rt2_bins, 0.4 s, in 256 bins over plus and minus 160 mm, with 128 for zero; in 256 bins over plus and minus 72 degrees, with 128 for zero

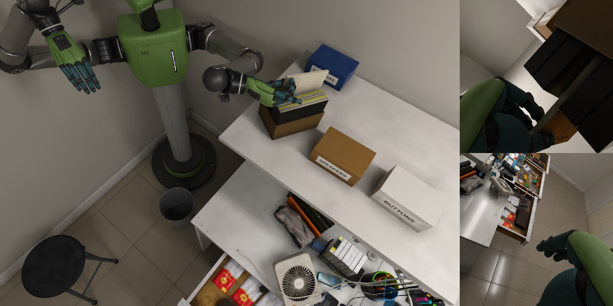R 414 -215 1449, 0 0 -100, 92 40 0, 96, tips 15 -12 123, 21 106 124, 4 106 125, -13 107 122, -28 104 102. L 632 367 1484, -22 97 6, -96 -23 19, 2, tips 20 -33 126, 23 -52 122, 3 -48 120, -11 -45 114, -39 -123 85. Camera 1136 29 2094, -47 15 -87, 26 96 3

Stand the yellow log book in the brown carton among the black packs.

0 128 128 128 128 128 128 0 128 128 128 128 128 128 128 128 128 128 128 128 128 128 128 128 120 118 117 128 128 255 128 128 128 128 128 128 128 128 128 128 128 128 128 128 128
